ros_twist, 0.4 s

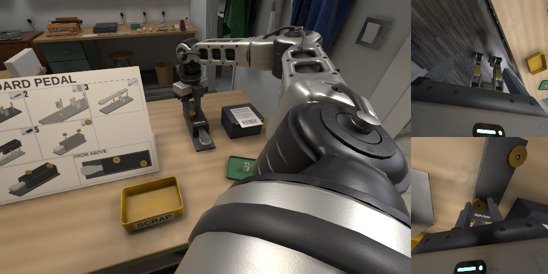R 401 -553 77, 0 0 -100, -30 -95 -1, 35. L 367 168 315, 0 0 -100, 0 -100 0, 110. Base. Head -61 40. Camera 81 -74 446, 37 -67 -64, -87 -49 0

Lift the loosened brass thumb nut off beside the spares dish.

right_twist: {linear: {x: 0.000, y: 0.001, z: 0.000}, angular: {x: 0.00, y: 0.00, z: -1.21}}
right_gripper: {position: 0.035}
left_twist: {linear: {x: 0.000, y: 0.000, z: 0.000}, angular: {x: 0.00, y: 0.00, z: 0.00}}
left_gripper: {position: 0.110}
cmd_vel: {linear: {x: 0.000, y: 0.000}, angular: {z: 0.000}}
head: {pan: 0.00, tilt: 0.00}
